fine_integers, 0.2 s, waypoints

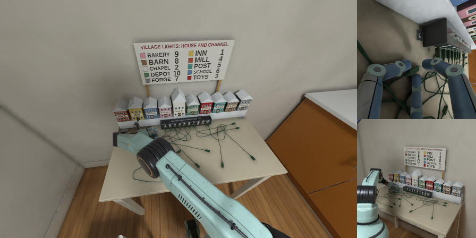R 594 292 821, 48 -66 -58, -47 -75 47, 23, tips 0 -19 146, 17 10 146, -17 10 146. Base. Camera 54 198 1503, 69 -10 -71, -14 -99 0
59437,29209,82071,22959,-3893,8603,2268,0,-1899,14585,1715,988,14628,-1669,954,14606,0,0,0

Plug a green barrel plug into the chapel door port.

59381,29170,81841,22966,-3865,8575,2188,0,-1742,14700,1520,896,14679,-1528,862,14662,-1,0,-1
